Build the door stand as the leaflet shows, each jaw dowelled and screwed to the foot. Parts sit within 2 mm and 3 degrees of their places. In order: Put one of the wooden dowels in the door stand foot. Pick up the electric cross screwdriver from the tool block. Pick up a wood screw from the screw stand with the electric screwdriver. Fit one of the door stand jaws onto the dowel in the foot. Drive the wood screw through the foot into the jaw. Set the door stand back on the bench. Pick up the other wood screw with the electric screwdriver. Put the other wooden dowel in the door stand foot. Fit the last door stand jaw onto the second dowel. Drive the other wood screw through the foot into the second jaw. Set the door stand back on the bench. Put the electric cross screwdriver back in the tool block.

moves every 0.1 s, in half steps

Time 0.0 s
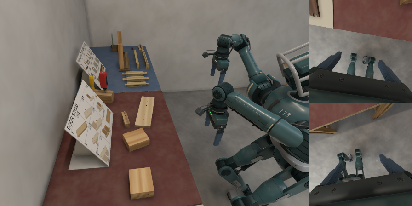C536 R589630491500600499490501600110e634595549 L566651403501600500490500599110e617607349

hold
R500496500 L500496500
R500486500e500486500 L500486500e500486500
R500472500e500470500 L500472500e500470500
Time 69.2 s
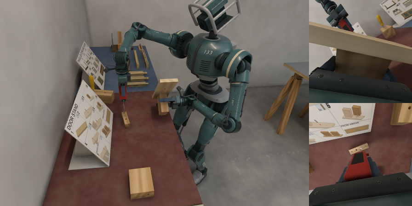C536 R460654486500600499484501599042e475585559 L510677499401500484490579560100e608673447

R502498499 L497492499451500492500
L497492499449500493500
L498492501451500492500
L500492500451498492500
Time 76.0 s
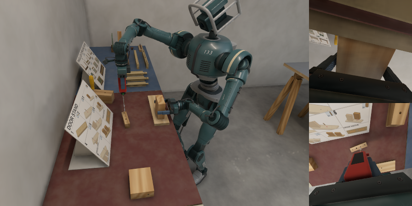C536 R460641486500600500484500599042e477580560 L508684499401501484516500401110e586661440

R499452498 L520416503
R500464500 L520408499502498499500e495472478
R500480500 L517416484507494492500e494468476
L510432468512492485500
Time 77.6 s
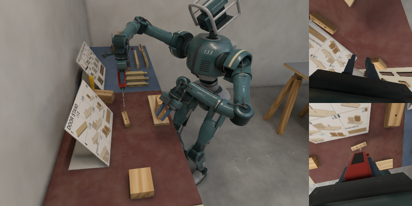C536 R460633486500600500484500599042e478577560 L511665446451583474567518428025e599632418

L502500483507496492500
hold
L503502501500500500500
L501502502
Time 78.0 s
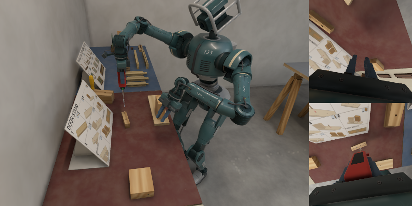C536 R460633486500600500484500599042e478577560 L511665444454585476569517430023e600631418

hold
B500501494
B499503484
B498505471
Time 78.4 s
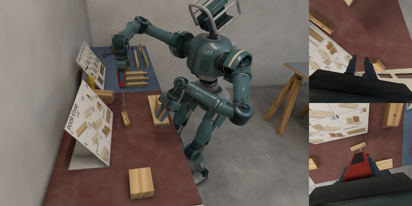C536 R459633488500600500485500599042e479577561 L510665445454585476568517429023e597631417

B498506460
B497508449
B497510440
B496512433
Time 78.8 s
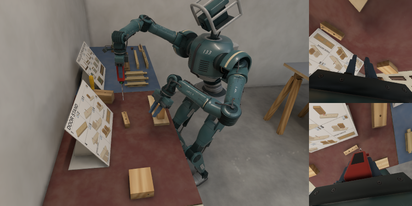C536 R456633506500600500500500600042e486577575 L500665455451585483557517420023e583631416

B496512427
B496513422
B496513420
B496514419
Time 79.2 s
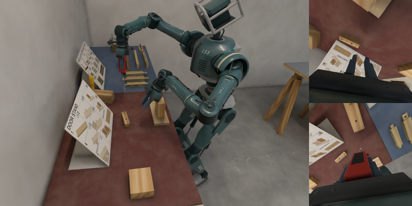C536 R455633533500600500522500598042e500577595 L487665475448585494538517409023e559631418

B496513421
B496513424
B496512429
B497511436
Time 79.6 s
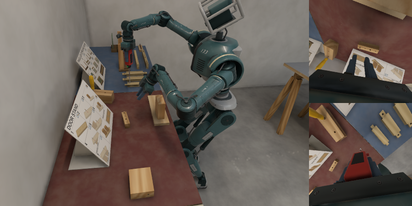C536 R460633558500600500541500591042e518577610 L480665494448585505520517403023e537631425

B497509444
B498507454
B498506464
B499504476
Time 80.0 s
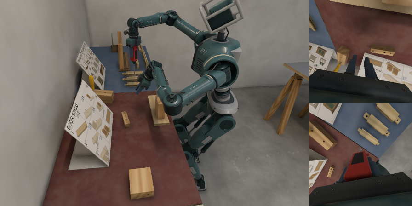C536 R468633577500600500555500583042e531577618 L477665510450585513503517402023e523631432

B499502488
hold
hold
L497504495501494497500
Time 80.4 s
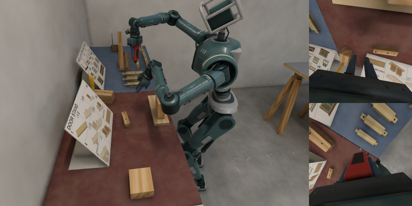C536 R469633579500600500557500582042e533577619 L476665512450585514501517402023e522631433

L493508490501488493500
L484514483504476486500
L476520476506466481500
L472526469506458477500
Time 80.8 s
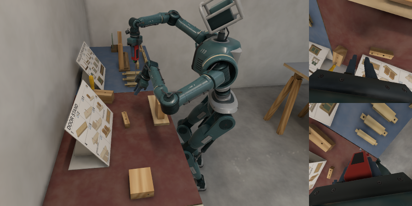C536 R469633579500600500557500582042e533577619 L473668509456589509519519404023e521632434

L469528467507452474500
L468528465507448471500
L466528466507448471500
L469530467506450472500
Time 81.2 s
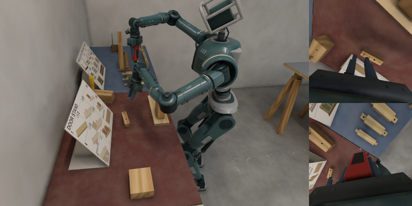C536 R469633579500600500557500582042e533577619 L466674502474596500555515418023e519633438

L469530467506450472500
L470530468507450474500
L472532472506454477500
L479536477506464481500
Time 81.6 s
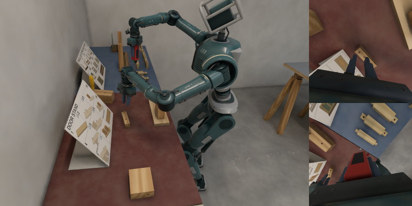C536 R469633579500600500557500582042e533577619 L460681496493600499582505443023e517635444

L485538485504474486500
L492534493501486493500
L496528497501494497500
L499516498
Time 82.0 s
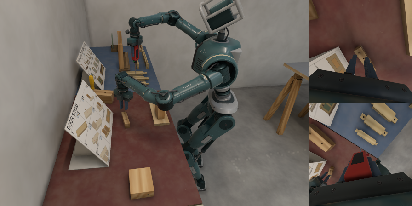C536 R469633579500600500557500582042e533577619 L458688494500600500589500454023e517637447

L499506498
hold
hold
L499506503
L500512504
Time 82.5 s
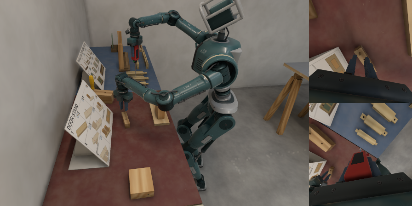C536 R469633579500600500557500582042e533577619 L458689493500600500589500454023e517637447

L499518507
L498522505498500501500
L499524503
L500524500
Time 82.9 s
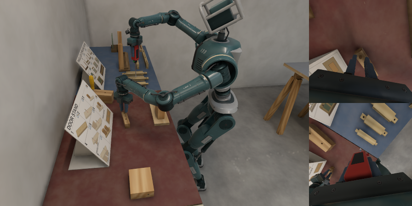C536 R469633579500600500557500582042e533577619 L458694495500600499589500454023e517639449

L500518500
L500512500
hold
hold
